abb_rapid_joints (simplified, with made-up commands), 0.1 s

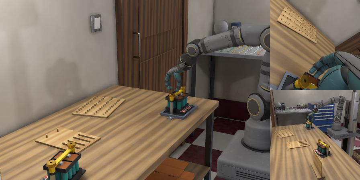R joints 38 -15 31 122 -1 34 14, 445 -32 128, 0 0 -100, 95 -32 0, 31, tips 12 17 104, 20 61 105, 5 61 105. Torso joints 424. Base. Camera -134 1259 573, 49 -82 -30, -86 -51 -3
MoveAbsJ [38.0,-15.2,31.4,122.2,-0.5,34.4,13.8], v10, fine, tool0;
g_MoveTo 31.2;
Set_thumb [12.5,17.4,104.1];
Set_index [19.9,61.2,105.0];
Set_middle [5.4,61.4,105.5];
Set_torso [423.7];
Set_base [0.0,0.0,0.0];

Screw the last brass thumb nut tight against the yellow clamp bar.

MoveAbsJ [34.7,-22.9,25.5,121.4,4.7,42.8,8.2], v400, fine, tool0;
g_MoveTo 31.8;
Set_thumb [12.6,17.2,104.1];
Set_middle [5.3,61.5,105.4];
Set_base [0.1,0.1,0.0];
